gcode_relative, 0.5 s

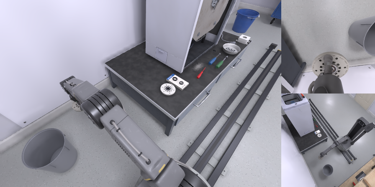R 697 -12 410, 0 0 -100, 0 100 0, 0. Base. Camera 122 85 1101, 44 -45 -77, -73 -68 -2

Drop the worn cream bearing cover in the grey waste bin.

M100 (base) 7.6 142.1 0.7
